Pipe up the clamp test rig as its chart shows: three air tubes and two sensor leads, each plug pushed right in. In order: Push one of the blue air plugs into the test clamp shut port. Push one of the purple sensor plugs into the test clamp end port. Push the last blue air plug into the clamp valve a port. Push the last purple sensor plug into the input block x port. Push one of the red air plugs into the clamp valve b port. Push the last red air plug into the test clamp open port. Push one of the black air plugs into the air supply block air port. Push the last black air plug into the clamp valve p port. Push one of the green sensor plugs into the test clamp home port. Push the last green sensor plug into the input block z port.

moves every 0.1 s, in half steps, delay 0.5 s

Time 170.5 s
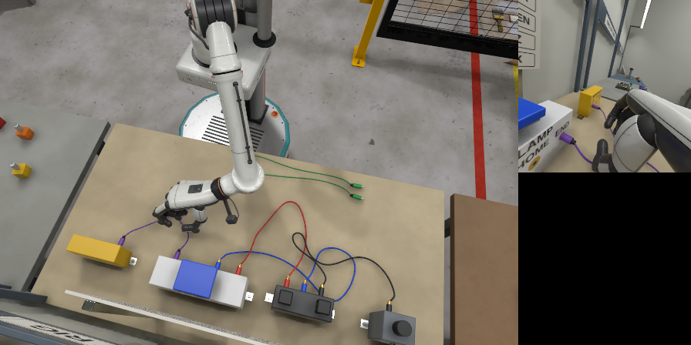C565 R434747321464585462407467515013t524542654i524592656m509561605r486557594l469555585e469637419

R595500529502470492500
R595500529503470490500
R595500529503468490500
R593500529504468493500
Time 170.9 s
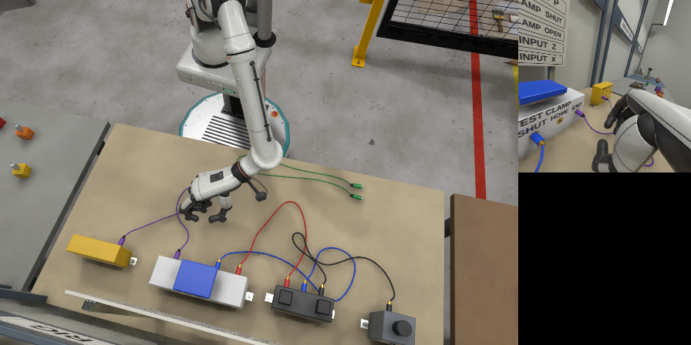C565 R455747326477586455404472495013t524542654i524591656m509561605r486557594l469555585e474629428

R593498529504468493500
R594498527505470491500
R594498527505470491500
R594500527505468494500
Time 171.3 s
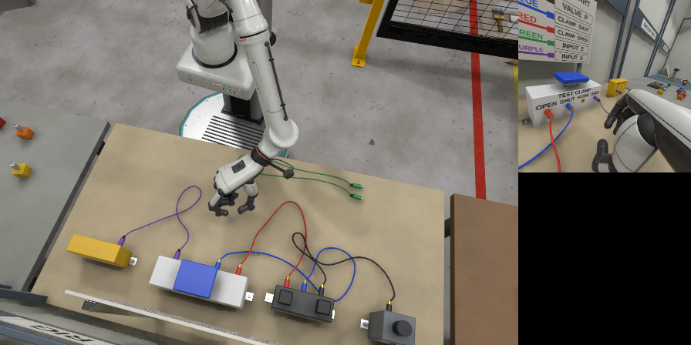C565 R477748332492588453407477473013t524542654i524591656m509561605r486557594l469555585e479624436

R594500527505468494500
R593500524506468492500
R597500526506468492500
R595498525505468494500
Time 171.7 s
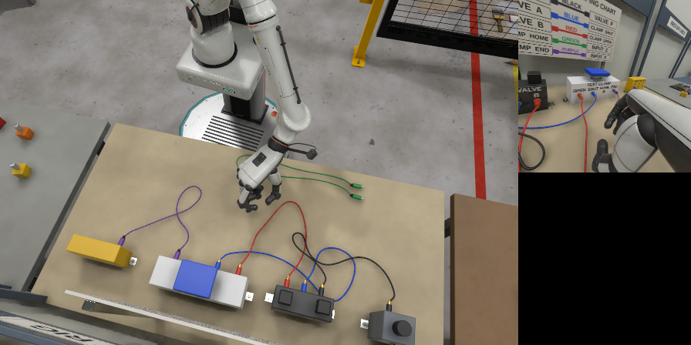C565 R499748338507589455414482451013t524542654i524591656m509561605r486557594l469555585e482621442

R598498524505468494500
R596498523505468494500
R595500525507468495500
R593502524507470495500
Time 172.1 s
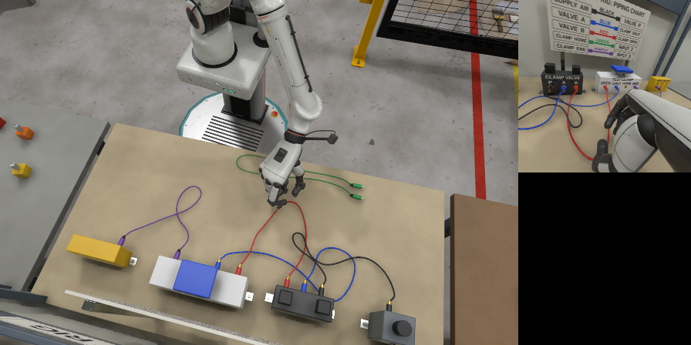C565 R521749344521590462428488432013t524542654i524591656m509561605r486557594l469555585e485619447

R590508518507470495500
R581516513505472496500
R555526504505480496500
R532528499504486497500
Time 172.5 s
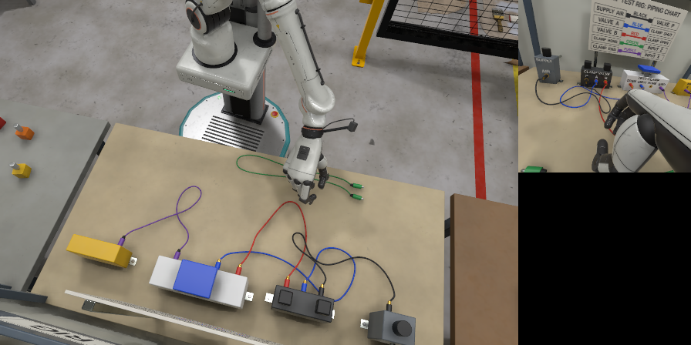C565 R543750350532591472446493416013t524542654i524591656m509561605r486557594l469555585e488619449

R513518498
R501504498499498497500
hold
hold
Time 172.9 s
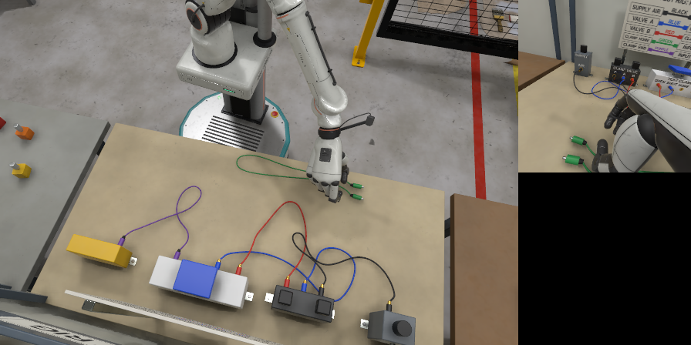C565 R563753354538591484464498407013t524542654i524591656m509561605r486557594l469555585e493622448

hold
hold
hold
R496498498
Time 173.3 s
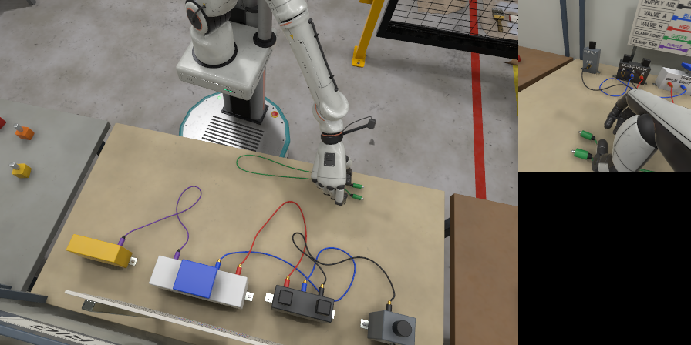C565 R566756354540591486468500405013t524542654i524591656m509561605r486557594l469555585e495625446

hold
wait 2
R515502492500498500500
R533510481
R533518479500498500500
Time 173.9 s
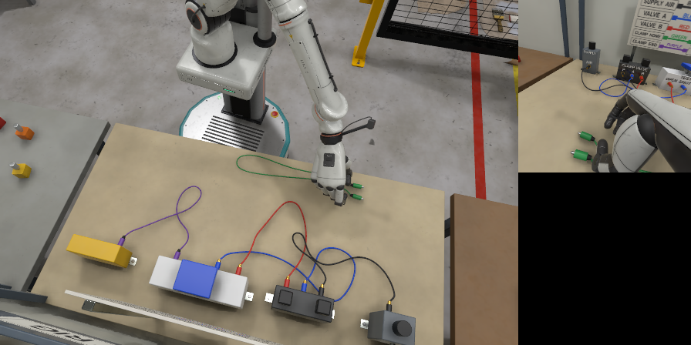C565 R565756354540591486468500405013t524542654i524591656m509561605r486557594l469555585e495625446

R526522484500498500500
R515520490
R505516491
R497510485
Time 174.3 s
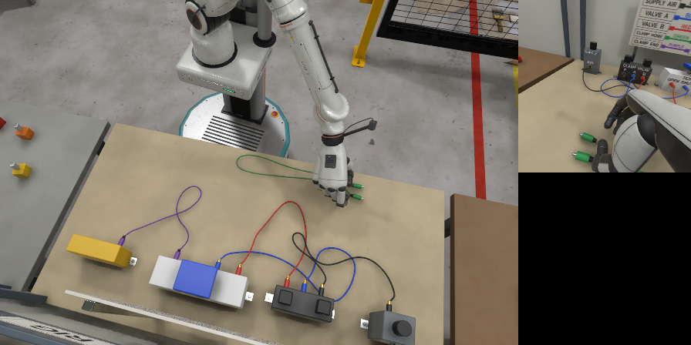C565 R568757352540591487469500405013t524542654i524591656m509561605r486557594l469555585e495626445

R492506480
R491504479
R492508480
R493512483t499500500
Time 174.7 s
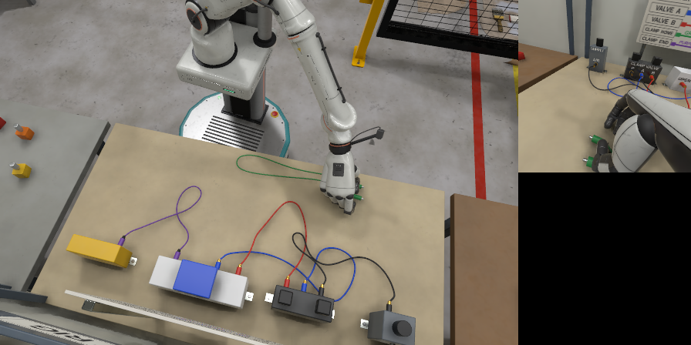C565 R573762348540591488470500405013t524542654i524591656m509561605r486557594l469555585e500632441

R493514487
R497512494
hold
Rt499504501i500496501
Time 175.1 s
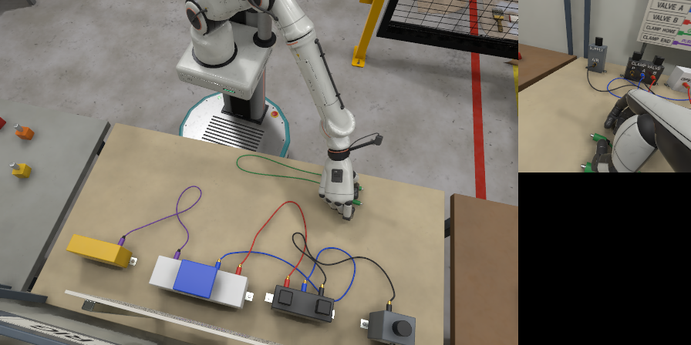C565 R572763344540591488470501405013t525542654i524591656m509561605r486557594l469555585e500634439

Rt500504501
hold
Rt500503500i501495500
R498504504
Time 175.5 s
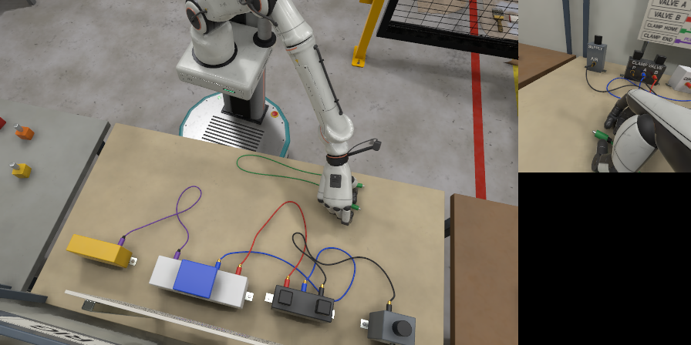C565 R571765341541591488470501405012t525542654i525591656m509561605r486557594l469555585e500636437

Rt499502500i500495500
Rt499503500i500496500
Ri500496500
Rt499499500i500499500
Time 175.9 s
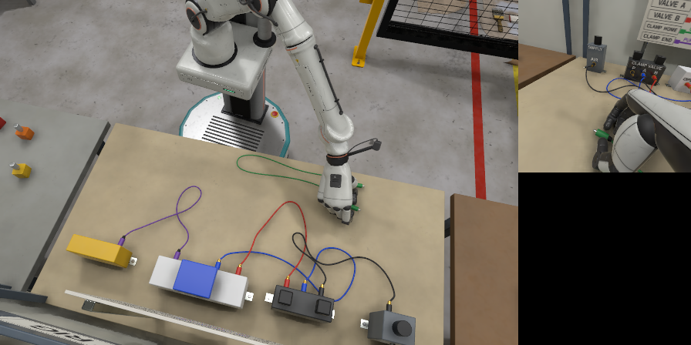C565 R571765341540591487470500405007t525546654i525587656m509561605r486557594l469555585e500636437

Rt499501499i500499499r500500499l501501499
Rt500503499i501496498m500500496r500501496l501501497
Rt500506498i501495497r500500496l501501496
Ri501495498m500500495r500500496l501501496
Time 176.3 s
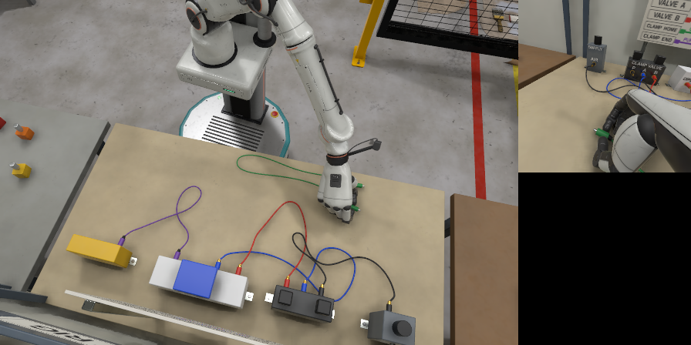C565 R571765341541591487470500405002t525548654i526582656m509561605r486557594l469555585e500636437

Ri501495498m500500495r500500496l501501496
Rr500501496
Rt500506499m500500496r500501496l500501497
Rm500500496r500501496l500501497
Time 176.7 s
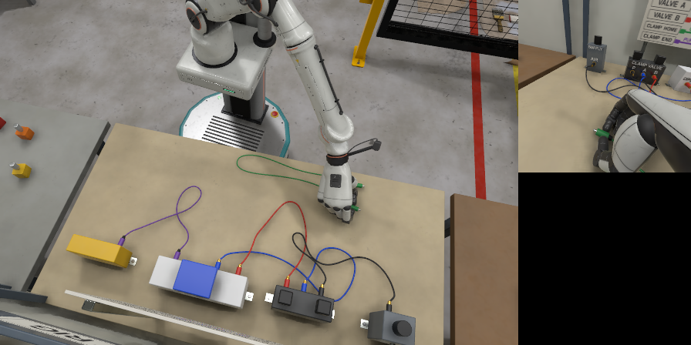C565 R571765341540591487470500405001t525548653i526580656m509562603r486557591l470556583e500636437

R499490502t501512496i502489495m500500496r500501496l500501497
R499470502500504500500t501519491i503482490m500501497r500501497l500501497
R493452501500510500500t503521490i504480488m500501497r500501497
R481444501500514500500t503518492i502482490m500501497r500502498l500501498
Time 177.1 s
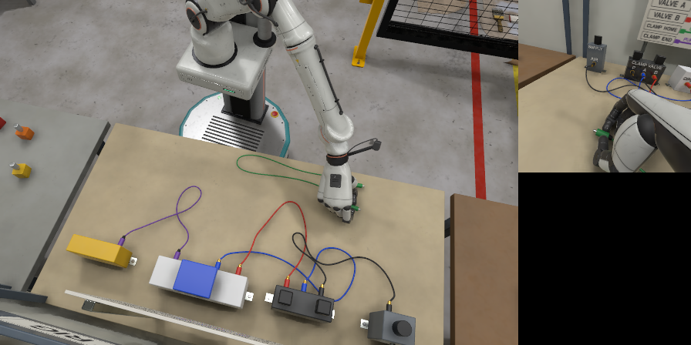C565 R571765341540591487470500405000t525549653i526580656m509562597r486558586l470557578e500636437

R457456496502520501500t503520491i501481489m500501497r499502498
R430474488502526501500t504522489i505479488m500501498
R407488483503532499500t504523488i505478486r499501499l500500499
R399494481503536499500
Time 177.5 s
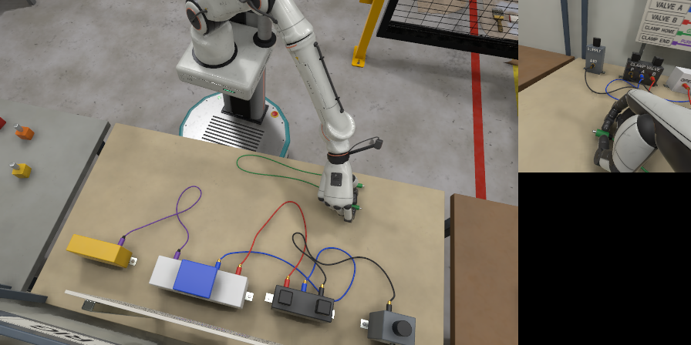C565 R571761341540590486468500405000t525551654i529579656m509562593r486559582l469559574e500635438

R395496481503538499500
R395498481502538501500
R394496478502538501500
R391498479502538501500
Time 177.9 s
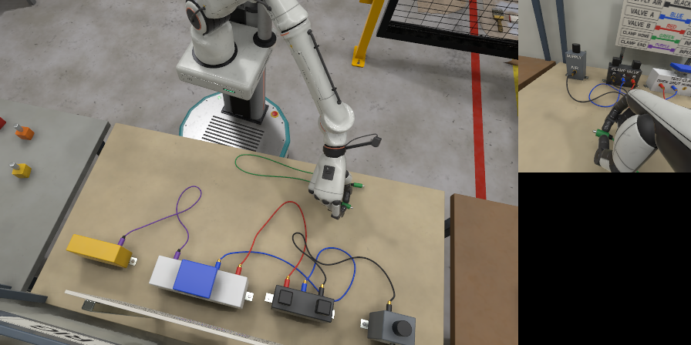C565 R559753339537591480452501412000t524551654i526579656m509564589r485560580l469560573e496629441

R393498480500536500500
R393496480500538500500
R394494478502540501500
R397496478502538501500
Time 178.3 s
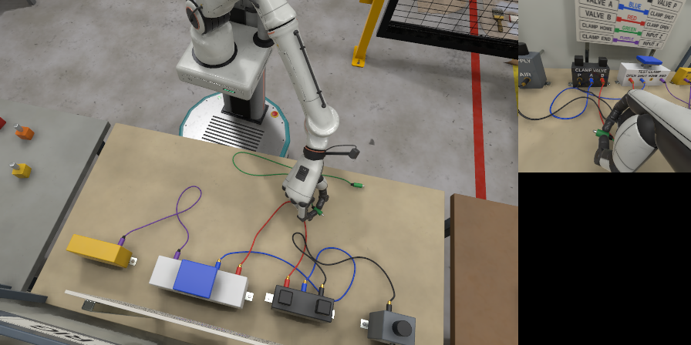C565 R536753334532591472429503429000t524551654i526579656m509564589r485561580l468559572e490626440

R396498479500538500500
R396496479500538500500
R394494478500538500500
R396496479502538501500
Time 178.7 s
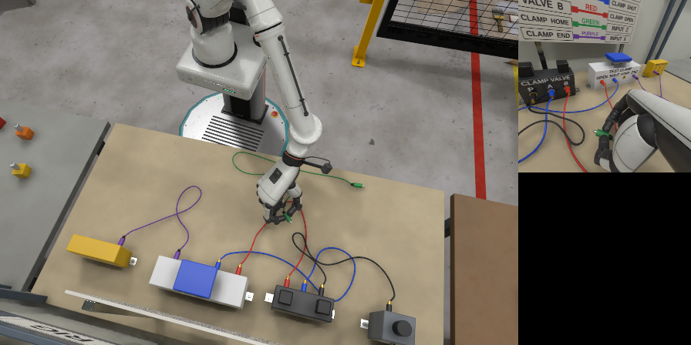C565 R513752329524591465413504452000t524551654i526579656m509564589r485561580l468559572e484625438

R396498479502538501500
R397496478500538500500
R398498476500538500500
R406502473500536500500
